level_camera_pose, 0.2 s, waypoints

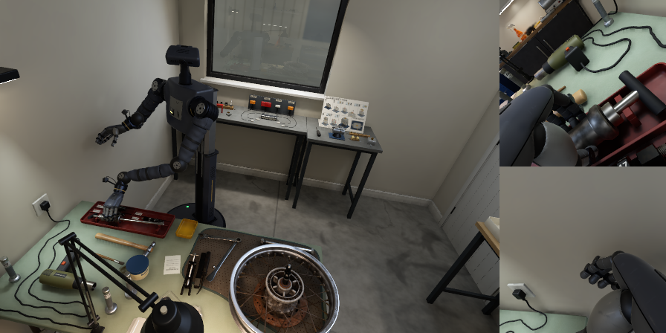R -726 814 1376, -20 57 -79, -97 0 24, 78, tips 15 0 124, 21 93 126, 4 93 125, -12 94 122, -28 95 107. L -641 1121 1113, -5 97 -25, 17 25 95, 31, tips 15 -26 124, 20 -73 125, 4 -72 125, -13 -70 122, -28 -70 109. Base. Camera 1157, 6 54 84, 99 -11 0
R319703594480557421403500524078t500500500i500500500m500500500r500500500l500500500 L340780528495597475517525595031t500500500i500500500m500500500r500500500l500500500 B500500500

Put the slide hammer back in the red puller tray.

R318703594480557421403500524078t500499500 L340780528497599487518513598017t505456478i500528491m501515495r501507498l500503500
